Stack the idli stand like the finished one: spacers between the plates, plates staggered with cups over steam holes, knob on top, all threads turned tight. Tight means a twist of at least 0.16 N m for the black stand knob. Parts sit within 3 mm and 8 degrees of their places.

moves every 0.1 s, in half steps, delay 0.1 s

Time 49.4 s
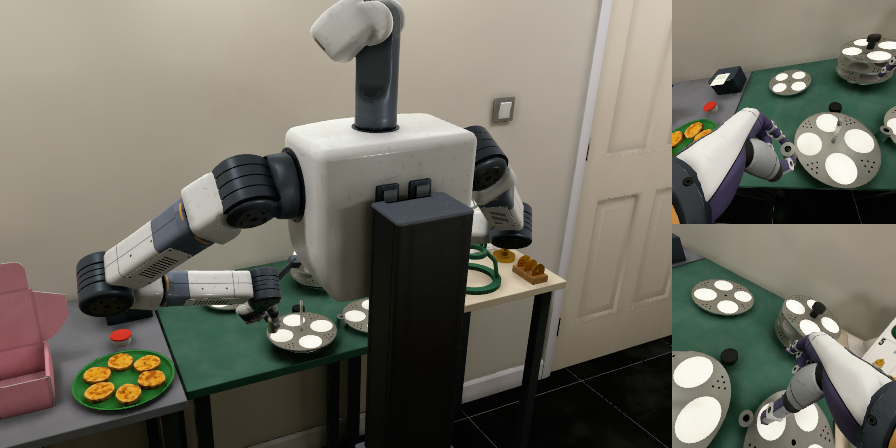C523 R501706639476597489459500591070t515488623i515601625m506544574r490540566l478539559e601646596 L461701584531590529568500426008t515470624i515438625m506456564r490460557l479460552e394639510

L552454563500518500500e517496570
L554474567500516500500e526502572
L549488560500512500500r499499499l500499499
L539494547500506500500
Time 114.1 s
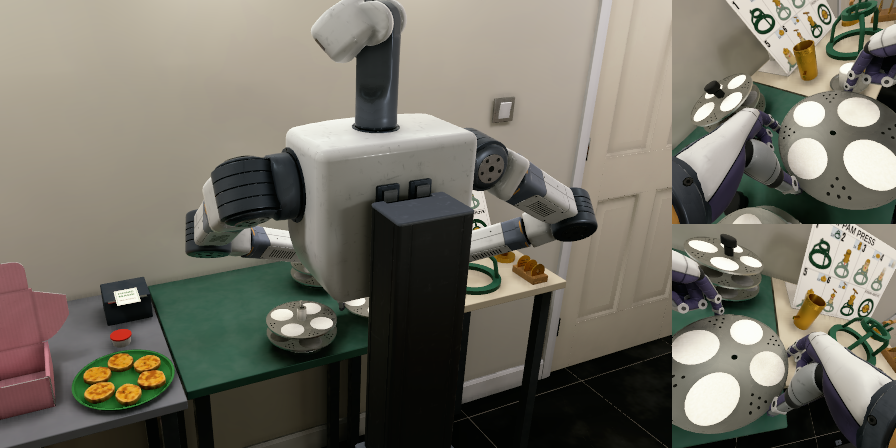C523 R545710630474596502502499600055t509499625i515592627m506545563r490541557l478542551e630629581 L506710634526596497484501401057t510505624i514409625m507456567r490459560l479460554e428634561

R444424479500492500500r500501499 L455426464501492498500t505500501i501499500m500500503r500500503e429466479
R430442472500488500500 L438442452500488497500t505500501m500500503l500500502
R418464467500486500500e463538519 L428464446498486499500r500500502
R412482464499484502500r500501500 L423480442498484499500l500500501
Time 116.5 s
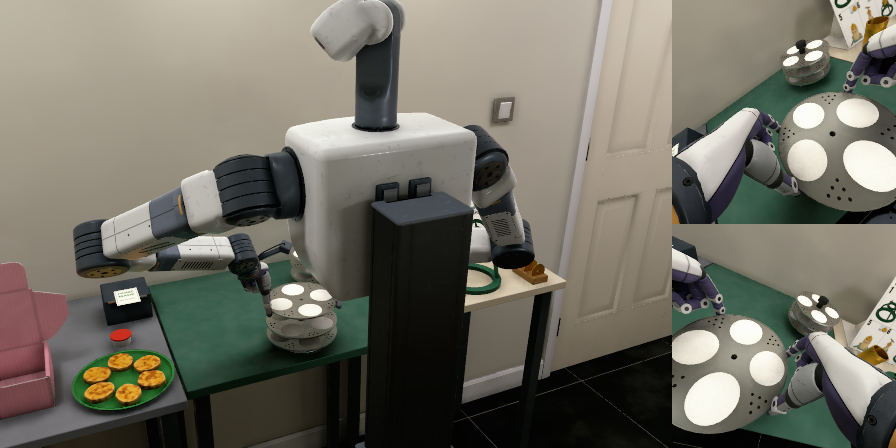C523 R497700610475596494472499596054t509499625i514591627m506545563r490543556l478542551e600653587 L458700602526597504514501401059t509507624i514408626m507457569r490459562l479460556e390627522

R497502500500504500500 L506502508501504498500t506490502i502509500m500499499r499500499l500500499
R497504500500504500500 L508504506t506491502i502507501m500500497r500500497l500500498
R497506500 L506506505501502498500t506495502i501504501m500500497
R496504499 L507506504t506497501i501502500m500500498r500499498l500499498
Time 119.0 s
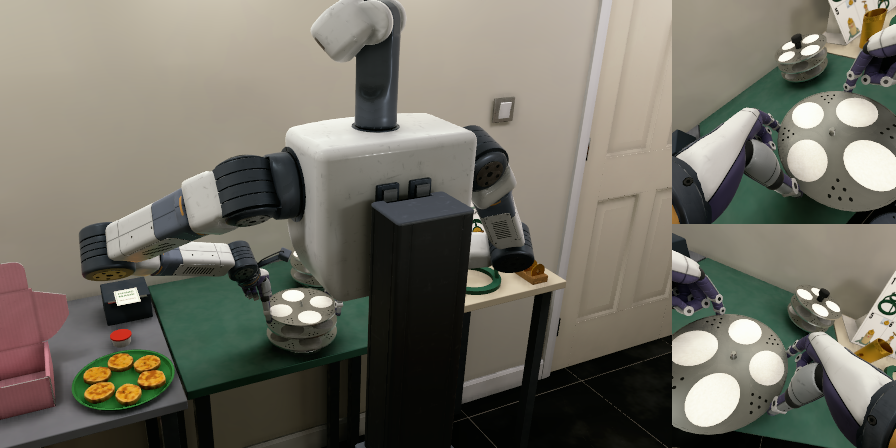C523 R497705611474596494475499597053t509500626i515591627m506545563r490543556l478542551e599655585 L458706604526597504512501401060t510508624i515408625m506456573r490460565l479461559e392630523

R514486493500498500500t506501501i501500500m500499502r500499501l501499501 L500498497t505499501i500498501
R514468496501490498500t505494499i500508499m500499506r500499502l501498503 L494496495t505502500i500492500
R506454502501480496500t503487497i500515497m500499510r500497506l500499505 L488494492t504504499i501489499m500500501l500500501
R483458520502468494500t501488497i500513497m500499509r500498508l500499504 L481494489t502504499i501490498r500500501
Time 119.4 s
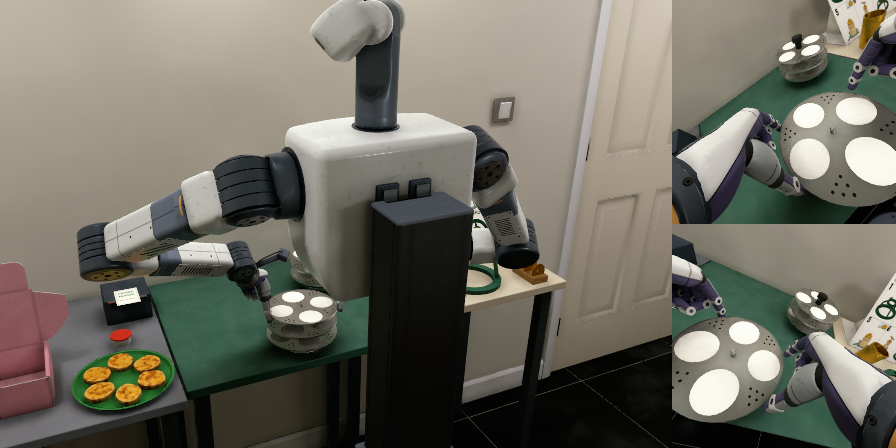C523 R499699610476597493467499595061t515495625i515599626m506544569r490541559l479540554e603651588 L457705602526596504512501401066t515509624i515400625m506456574r490460565l479461559e391629522

R460470534502458491500 L476492488500496500500
R451486542503452490500m500500502r500501503l500500502 L472490487500490500500e486486480
R451496542505450491500r500500502l500500502 L469488484500486500500
R453498539506450492500e460464556 L466484481499484502500
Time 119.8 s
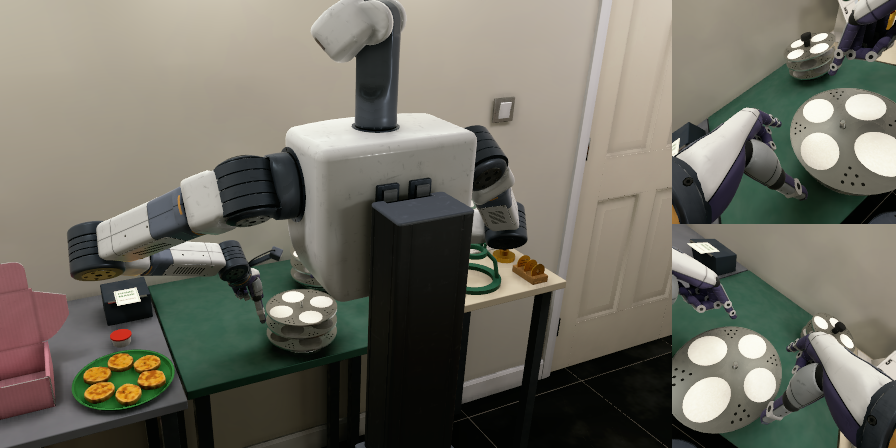C523 R491695617485598489441500581071t515488623i515604624m506543574r490540565l478540557e598646597 L452703600526596505516501401071t515512623i516394624m506456574r490460566l478461560e389627519

R455498538508450494500l500500501e457462553 L465480476499480502500
R455500538508450494500 L464478474500478500500
R455502538508450494500 L464480477500478500500
R456508536510450495500l501499501 L466482481497482500500
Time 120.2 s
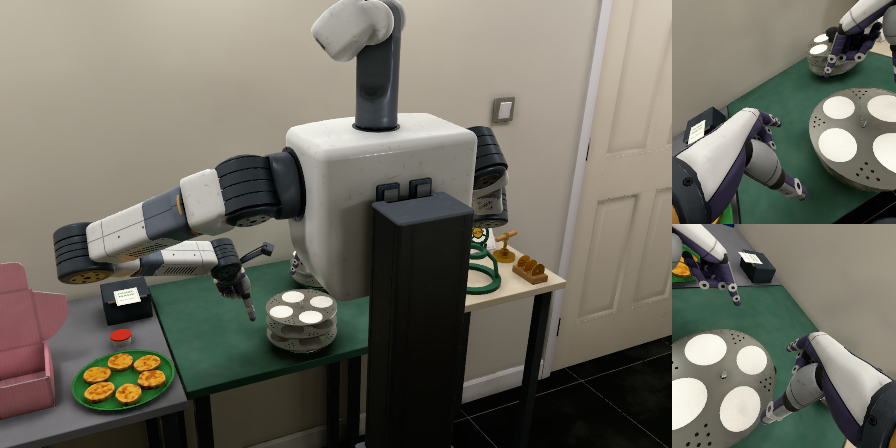C523 R480696627495599491413500549071t515488623i515605624m506543574r490540566l478540558e586637611 L443698594524597509533501406071t515512623i516394624m506456574r490460566l478461560e385624509

R459520533508450497500 L470484483497486500500
R473542522510452498500 L473484485500490500500
R488558511511454499500 L478486486500494500500
R497564500508462499500 L483488489500496500500
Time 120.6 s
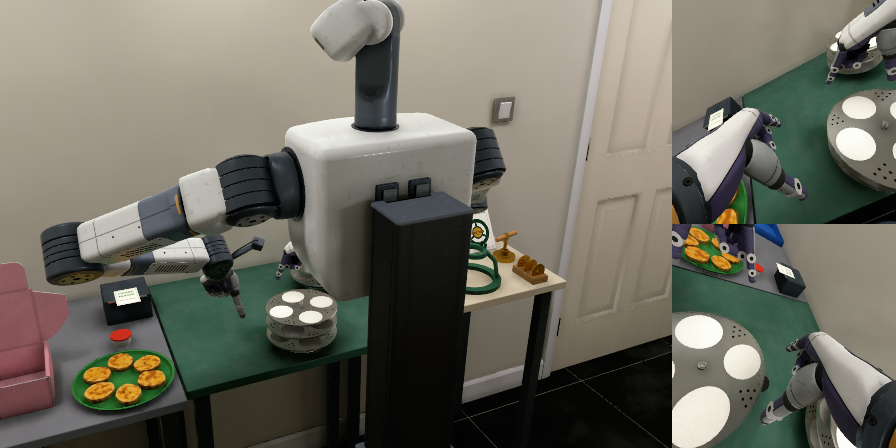C523 R474704632500600497401500515071t515488623i515605624m506543574r490540566l479539559e576634615 L437695591524597510541500409071t515512623i516394624m506456574r490460566l478461560e383621504

R500560500506472500500 L487490491
R501548498503484500500 L490494494
R501534498 L490496497
R500516500
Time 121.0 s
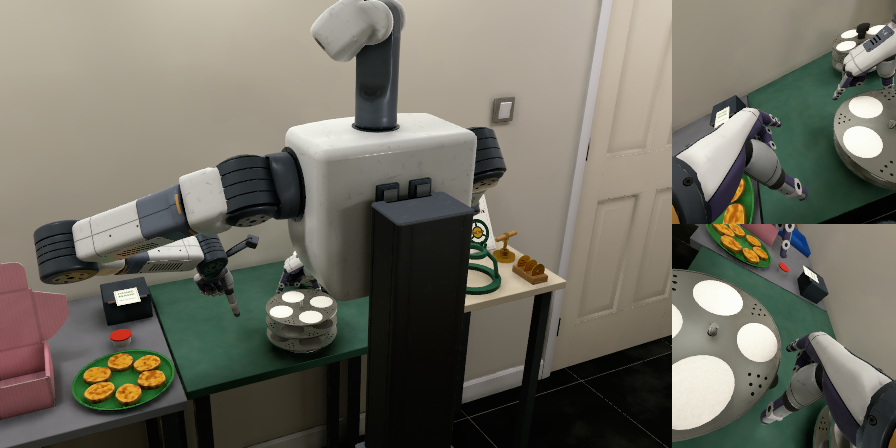C523 R474715632500600500400500501071t515488623i515605624m506543574r490540566l479539559e572637614 L435693590524597511542500409071t515512623i516394624m506456574r490460566l478461560e382619501

hold
R500500500
hold
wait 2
R500504500t500511501i500488501
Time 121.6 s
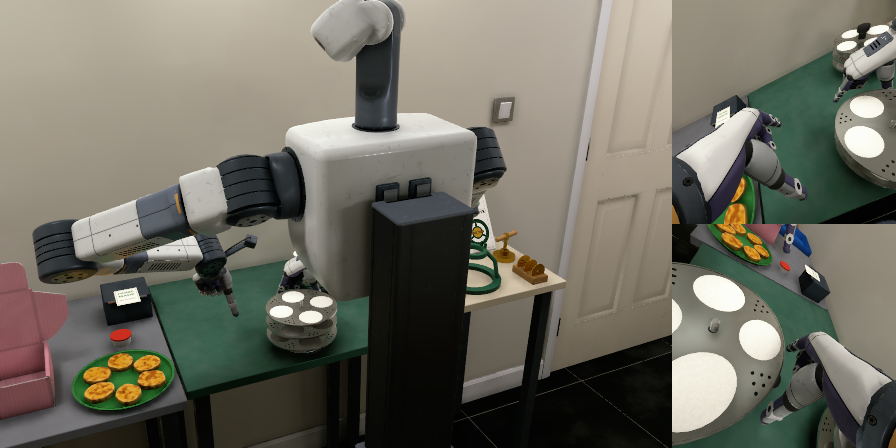C523 R474715632500600500400500501071t515488623i515605624m506543574r490540566l479539559e572637614 L434693590524597511542500409071t515512623i516394624m506456574r490460566l478461560e382619501

R500510500
R500518500t500514500i500487500
R500524500t500512500i500488500
R500526500t500511500i500494500
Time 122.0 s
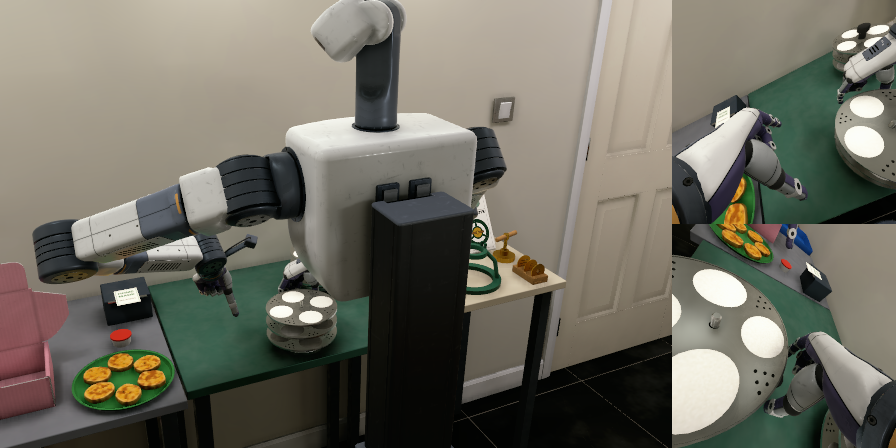C523 R474719632500600500400500501047t515504624i515588625m506543574r490540566l479539559e570639612 L435693590524597511542500409071t515512623i516394624m506456574r490460566l478461560e382619501

R500524500i500494500
R500518500t500504500r500500499
R500512500t500507500i500492500m500500497r500500498l500500498
R500506500t500502500i500497500m499500500r500501500l500500501
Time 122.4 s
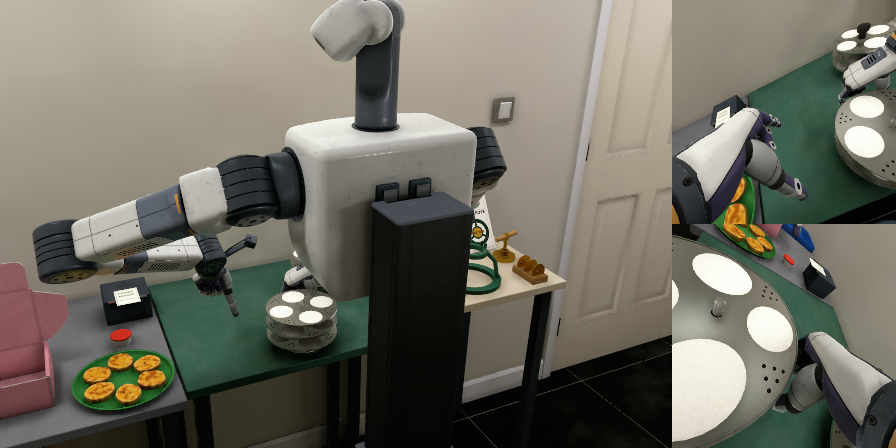C523 R474723632500600500400500501035t515512624i515581625m506543574r490540565l479539559e569641611 L435693590524597511542500409071t515512623i516394624m506456574r490460566l478461560e382619501

Rt500499500i500501500m500500501r500500501l500500501
Ri500504500
hold
Rt500506500i500493500
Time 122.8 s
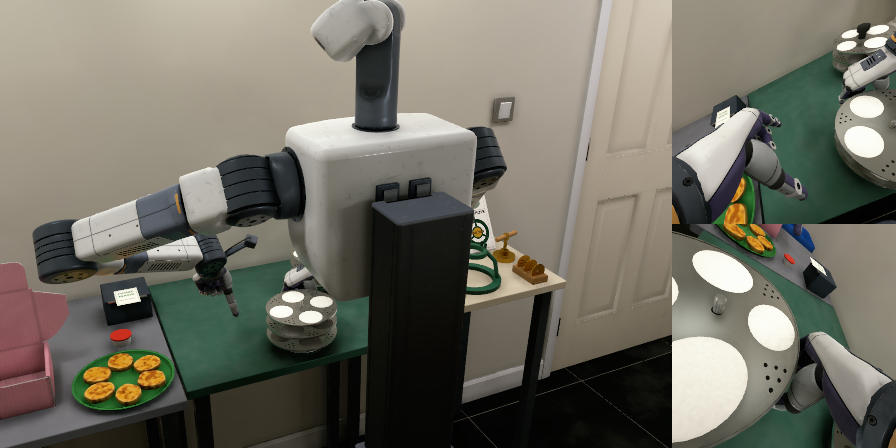C523 R474723632500600500400500501036t515511624i515582625m506543574r490540566l479539560e569641611 L435693590524597511542500409071t515512623i516394624m506456574r490460566l478461560e382619501

Rt500513500i500488500
Ri500488500
Rt500511500i500489500
Rt500508500i500495500
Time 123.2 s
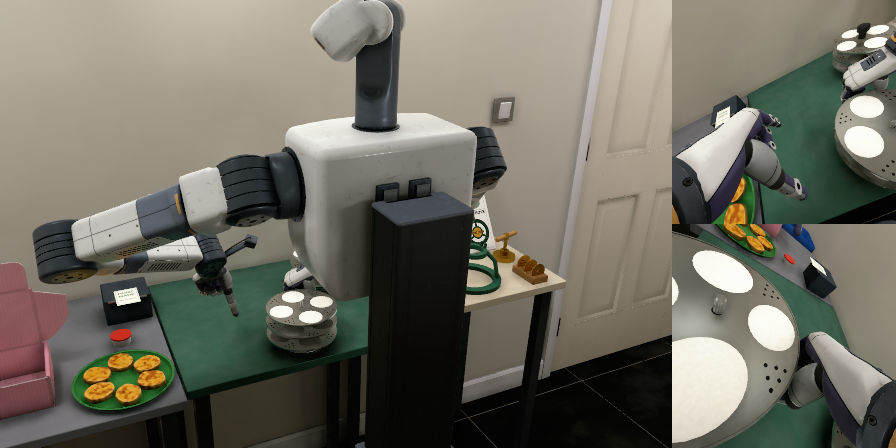C523 R474723632500600500400500501018t515523625i515570626m506543574r490540566l479539560e569641611 L435693590524597511542500409071t515512623i516394624m506456574r490460566l478461560e382619501

Rt500501499i500497499r500500499
Rt501507498i502490497m500500497r500500498l500500498
Rt501514496i502483495r500500497
R500498500t501517495i502483495m500500497r500500497l501500497
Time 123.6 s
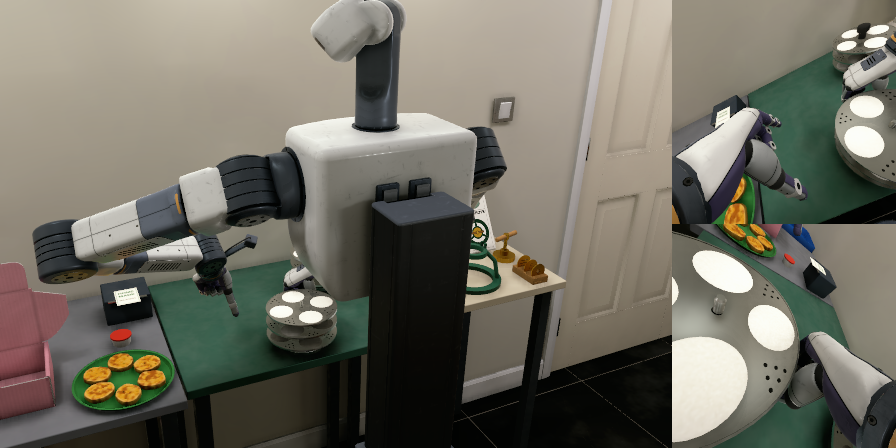C523 R474723632500600500400500501017t515523624i515568625m507543572r490540565l479539558e569641611 L435693590524597511542500409071t515512623i516394624m506456574r490460566l478461560e382619501

R499488504t501519495i502482495m500500497r500500497
R499474510500496500500m500500497r500500497l501501497e504482514
R498456514500480500500m500500497r500500497
R500442516500458500500m500500497r500500497l500500498
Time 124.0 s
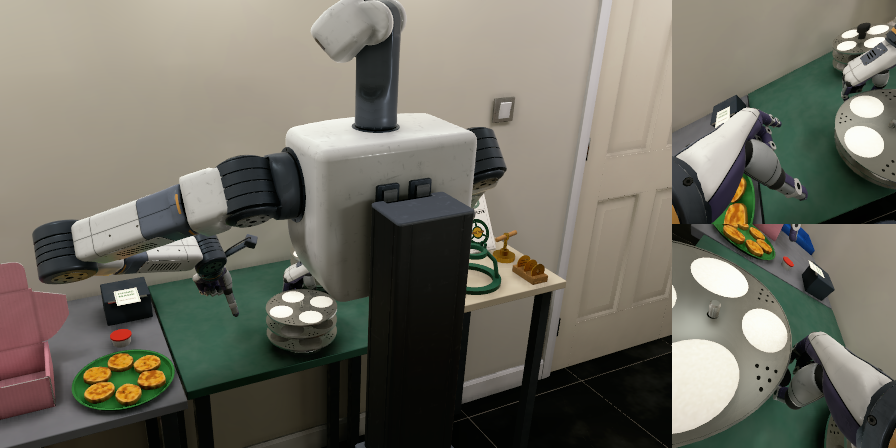C523 R474718634500600500400500495017t515524624i515568625m507544569r491540561l479540555e569638614 L435693589524597511542500409071t515512623i516394624m506456574r490460566l478461560e382619501

R498432514500438500500m500500497r500500497l500500498
R496426507500422500500
R498428499500414500500m500500497r499501498l500501498
R499434489500410500500
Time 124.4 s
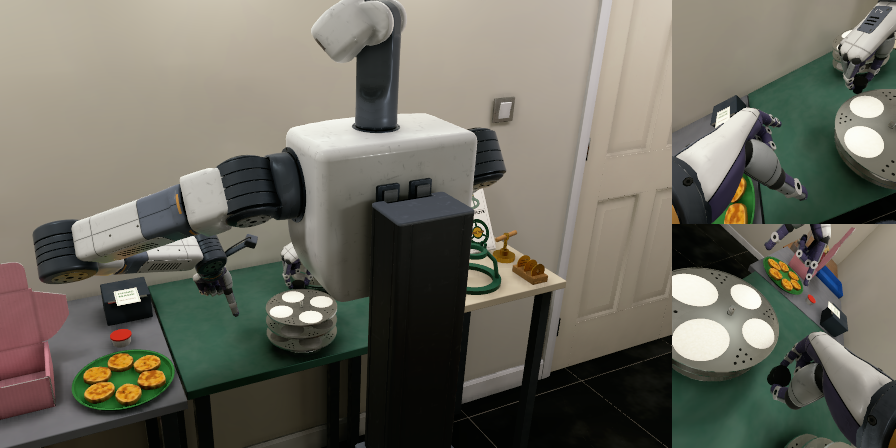C523 R474704635500600501413500451017t515524624i515568625m507544566r491540558l479540553e565633617 L435693590523597511542500409071t515512623i516394624m506456574r490460566l478461560e382619501

R502446473498410499500e434466512
R505460457498412499500m500501499r500501499l500501499e441468508
R507472446500412497500
R509480437501412498500
